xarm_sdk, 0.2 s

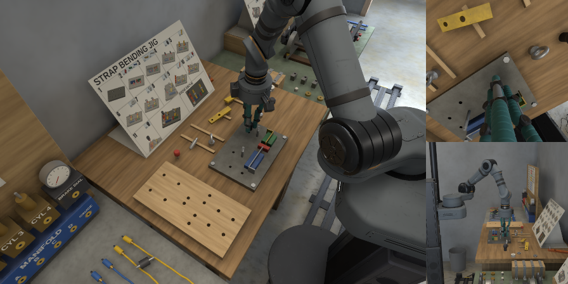R 427 -146 52, -1 0 -100, -4 -100 0, 20. Base. Camera 298 487 741, 25 -58 -77, -93 -37 -2
arm.set_servo_cartesian([426.7, -146.5, 51.9, -179.9, 0.3, -2.5])
arm.set_gripper_position(134)
base.move(0.0, 0.0, 0.0)

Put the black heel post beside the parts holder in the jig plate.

arm.set_servo_cartesian([426.7, -146.5, 47.9, -179.9, 0.2, -2.4])
arm.set_gripper_position(71)
base.move(0.0, -0.1, 0.0)
